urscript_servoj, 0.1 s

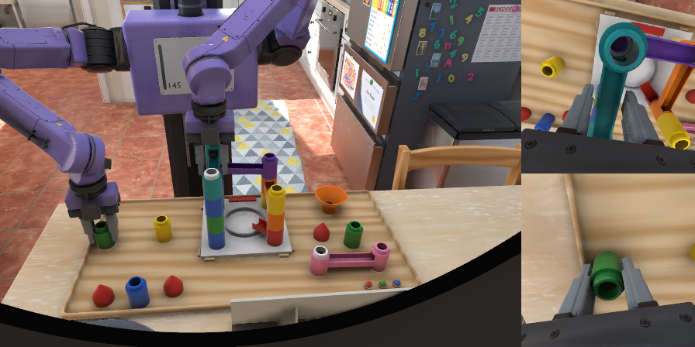R joints 115 56 45 118 71 74 -145, 434 -242 775, 0 0 -100, 0 100 0, 36. L joints 141 6 47 104 -20 -66 72, 427 8 920, 0 0 -100, 12 99 0, 38. Torso joints 664. Base. Camera 1100 -37 1349, -81 18 -55, 20 98 2
servoj([2.0013, 0.9698, 0.7929, 2.0511, 1.2404, 1.2909, -2.5229]) # right
rq_move(157) # right
servoj([2.4656, 0.1001, 0.8168, 1.8175, -0.3439, -1.1585, 1.2587]) # left
rq_move(152) # left
set_torso([0.664])
set_base([0.000, 0.000, 0.0000])

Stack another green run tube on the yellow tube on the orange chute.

servoj([1.9877, 0.9786, 0.8078, 2.0520, 1.2297, 1.3036, -2.5283]) # right
rq_move(254) # right
servoj([2.4661, 0.0980, 0.8166, 1.8157, -0.3432, -1.1600, 1.2602]) # left
rq_move(145) # left
set_base([0.000, 0.000, 0.0005])
